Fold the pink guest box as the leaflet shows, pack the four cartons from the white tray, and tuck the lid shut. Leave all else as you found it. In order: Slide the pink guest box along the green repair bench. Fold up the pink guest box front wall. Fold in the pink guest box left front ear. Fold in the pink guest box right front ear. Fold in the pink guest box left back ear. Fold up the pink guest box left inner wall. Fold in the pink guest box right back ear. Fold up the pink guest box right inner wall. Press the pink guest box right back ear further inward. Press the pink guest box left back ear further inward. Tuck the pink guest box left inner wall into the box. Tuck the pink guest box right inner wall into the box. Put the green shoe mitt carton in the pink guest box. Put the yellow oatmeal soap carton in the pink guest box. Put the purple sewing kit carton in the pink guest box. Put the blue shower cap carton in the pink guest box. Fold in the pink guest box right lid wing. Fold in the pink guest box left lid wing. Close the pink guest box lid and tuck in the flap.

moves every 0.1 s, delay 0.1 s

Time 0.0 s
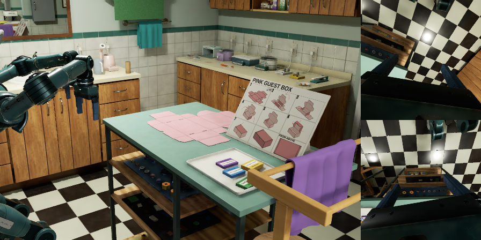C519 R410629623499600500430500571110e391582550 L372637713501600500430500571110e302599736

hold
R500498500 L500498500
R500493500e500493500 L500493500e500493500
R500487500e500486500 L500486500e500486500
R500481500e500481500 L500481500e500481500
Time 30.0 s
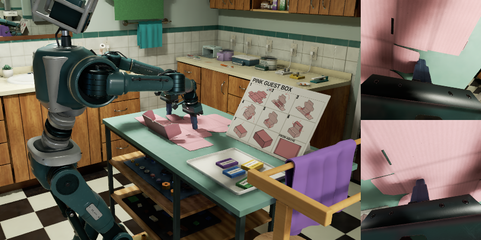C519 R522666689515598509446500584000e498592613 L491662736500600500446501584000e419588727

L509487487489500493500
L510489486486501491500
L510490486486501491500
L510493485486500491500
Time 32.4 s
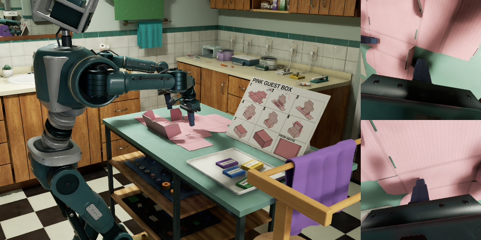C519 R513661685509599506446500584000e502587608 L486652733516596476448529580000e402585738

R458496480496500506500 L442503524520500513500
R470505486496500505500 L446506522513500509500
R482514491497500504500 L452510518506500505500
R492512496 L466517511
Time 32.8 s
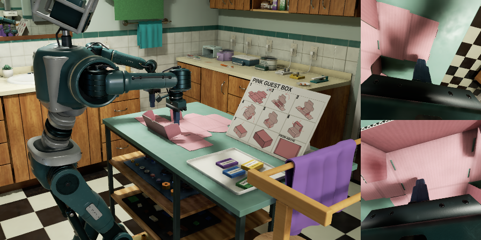C519 R498660678502600501446500584000e503587604 L463653743502600499446502584000e387581743

L480521503
L492514500
hold
hold
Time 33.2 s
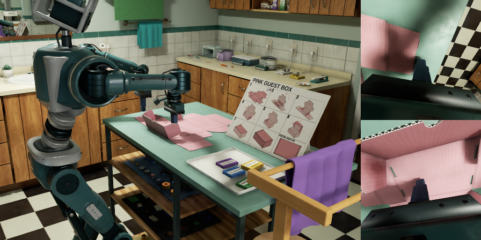C519 R496662677501600501446500584000e503588604 L455660745500600500446500584000e383583744

L500500499
R500501500 L500501499
R500506499 L500509499
R500511498 L500516498
R501511498 L500512499
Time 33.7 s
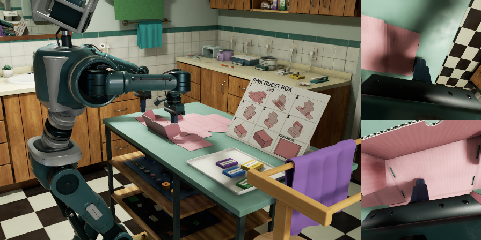C519 R496665677501600500446500584000e503589604 L455663744500600500446500584000e384584744

R501508499 L500504500
R500508499 L500503500
R500507500e499501503 L501504498
R500508500 L503504495
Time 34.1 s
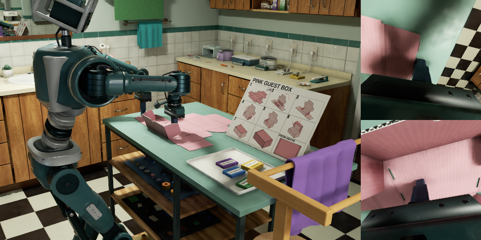C519 R497667676501600501446500584000e503590604 L455665744500600500446500584000e384585744

L506502492
L505500494
L504498495e505496499
L504496495
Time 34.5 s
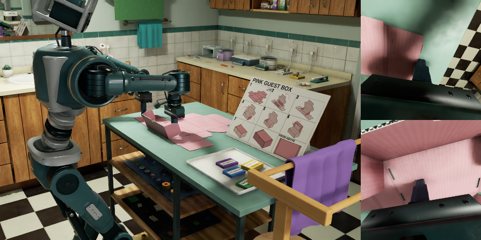C519 R497667676501600500446500584000e503589605 L456665743500600501445499584000e386585744

L504493495
R499508500 L505488494
L506482493
L508478490
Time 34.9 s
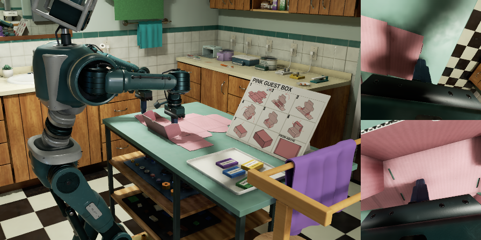C519 R497667676501600500446500584000e503588605 L456660742500600501445499584000e386582744

L509478487
L511480484
L511485485
L503498498
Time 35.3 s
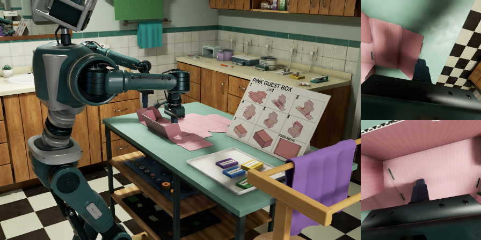C519 R497667676501600500446500584000e503588605 L459651737500600501445499584000e387579743

L493513512
L490531517
L493539513
L498527503
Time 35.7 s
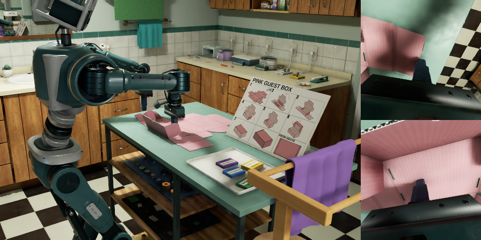C519 R497667676501600501446500584000e503588605 L456660742500600500446500584000e385582744

L505505494
L508490491
L509483489
L510482487495500496500
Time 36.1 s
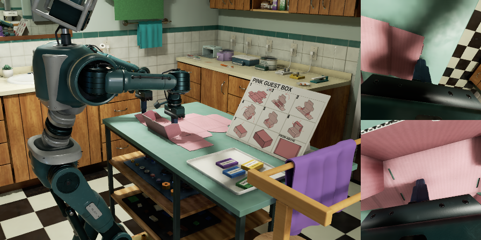C519 R497667676501600500446500584000e503588605 L457661741499600501445499584000e386584744

L511484485489500493500
L510488485484500490500
L511492484481500488500
L512497482478500486500
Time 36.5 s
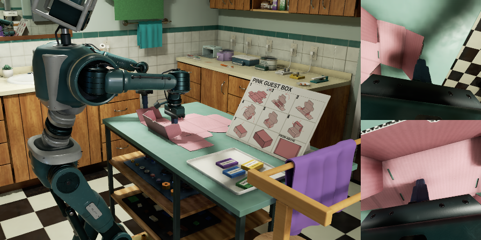C519 R497667676501600500446500584000e503588605 L459654737510598485446518582000e382583744

L512501483476500484500
L510505485475500484500
L508510488477500485500e491522499
L506514492485500491500
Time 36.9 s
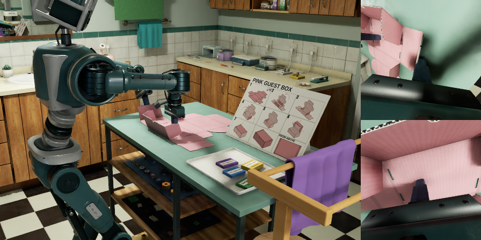C519 R497667676501600500446500584000e503589604 L464656730533580450457560568000e375593744

L505516494
L504514495499500499500
L502512497
L502505496502500502500
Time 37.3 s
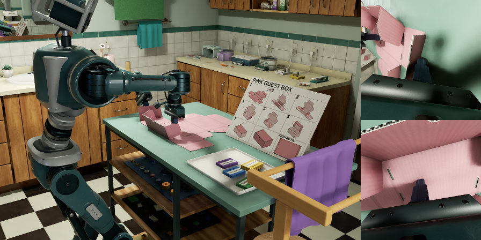C519 R497667676501600500446500584000e503589604 L465662729535576446459564564000e376596744

L504496495505500504500
L505490494508500505500
L505488493509500506500
L506484491510501507500
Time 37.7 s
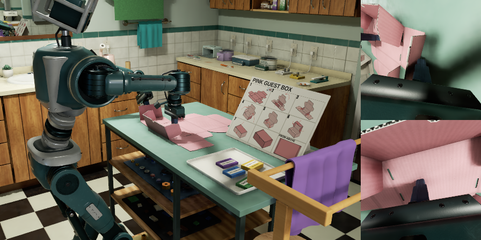C519 R497667676501600500446500584000e503589604 L466659728531583453455556569000e377594744

L507481490511501508500
L508480488511500507500
L510480486509500505500
L511483484506500504500
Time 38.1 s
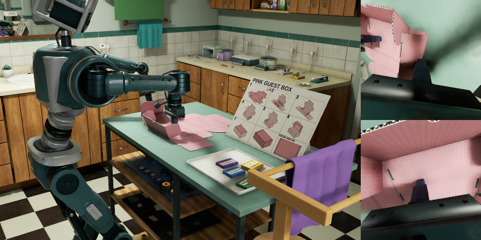C519 R497667676501600500446500584000e503589604 L469650723522592467450539577000e384585744

L513485482504500503500
L513490482503500502500
L512493483
L510496485503500502500
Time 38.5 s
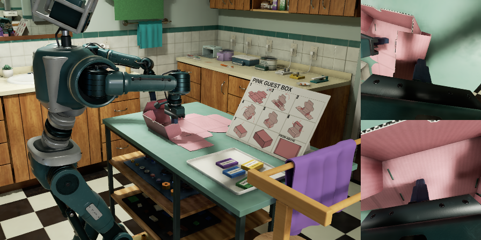C519 R497667676501600500446500584000e503589604 L474644715519594471449534579000e390582743

L508498490505500503500
L498500508506500504500
L491501528506500504500
L495504542
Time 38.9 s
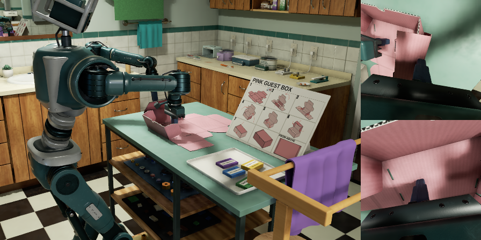C519 R497667676501600501446500584000e503589604 L474643715515596477448527581000e394580741

L506505546
L519502543
L532497535
L541495519
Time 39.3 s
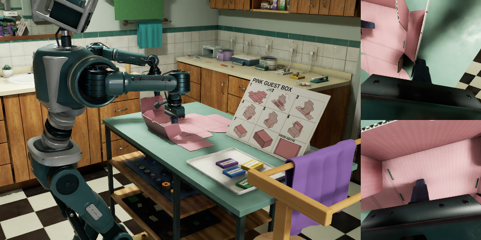C519 R497667676501600500446500584000e503589604 L480643735514597479447525581000e399582739

L542494505
L528496499
L510498500501500500500
hold
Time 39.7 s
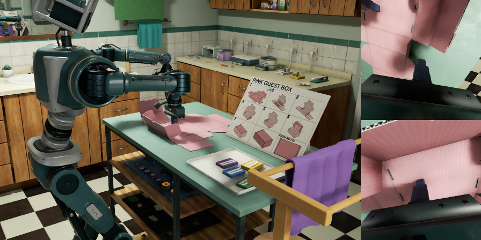C519 R497667676501600500446500584000e503589604 L492642736513597479447525581000e411582733

hold
L501501501
hold
R500499500 L506501492502500500500
R503482499e502499499 L515500477505500500500e511492493
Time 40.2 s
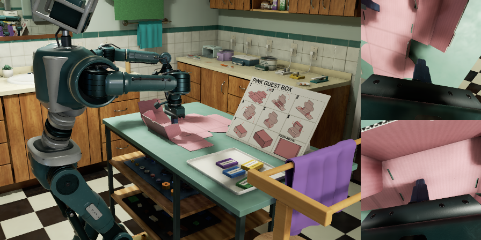C519 R497667676501600500446500584000e503589604 L492641736513597480447524582000e411582733

R517468494e506482489 L522499464509499500500e517488487
R538468485 L524499457513499499500
R555476479 L524507458516499499500
R562487476 L522517463516499499500
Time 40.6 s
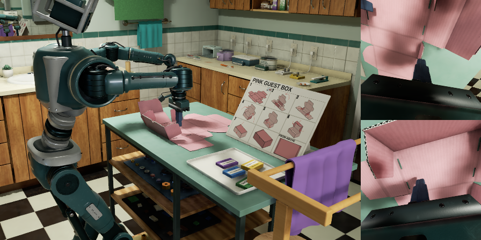C519 R508655672501600501446500584000e506583597 L501642720514599495447512584000e421577725

R561497475 L515527473512499499500
R558506474 L507533486
R543515479500500500500 L502532496501500500500
R524524488 L500527500
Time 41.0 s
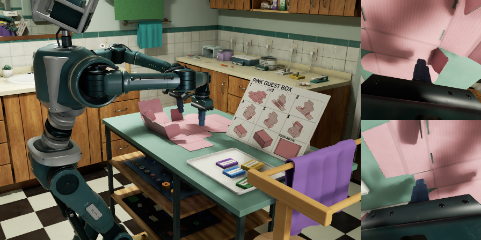C519 R534655661500600500446500584000e508585592 L507653711515598510445500584000e427582719

R509523496 L499517500
R502512499 L499508500
hold
hold
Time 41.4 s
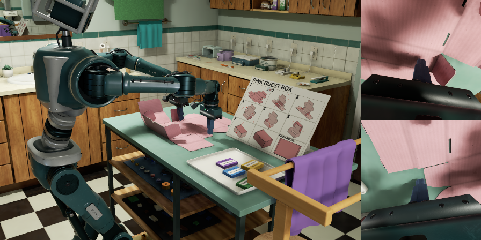C519 R538662659500600500446500584000e507588592 L507660711515598510446500584000e428585718

hold
R502509500 L504506501
R503516499500501500500 L507511502
R502513499 L508511501
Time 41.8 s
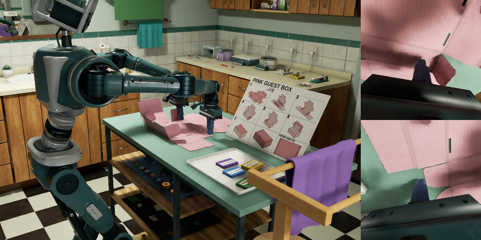C519 R538665659500600500446500584000e507590593 L507661711515598510446500584000e429587717

L506508501
R500502500 L503508500
R499504501 L501507500
R497505506 L501508500
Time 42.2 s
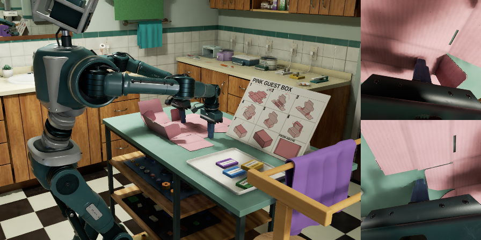C519 R538667659500600500446500584000e507591593 L509664712515598510446500584000e430589714

R495503509
R496500507
R496499507
R497497507
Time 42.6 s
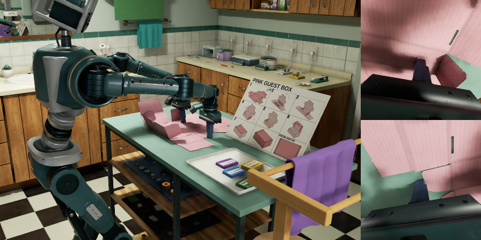C519 R537668660501600500447501585000e506591595 L509664712514598510446499584000e430589714

R497494507
R496489507
R495484508
R493481510
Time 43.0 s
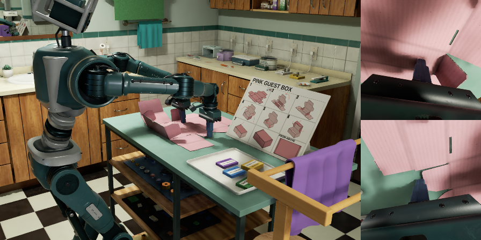C519 R537664661501600499447501585000e506589595 L510664712514598510446499584000e430589714

R493483510
R498494503
R504508494
R506521491
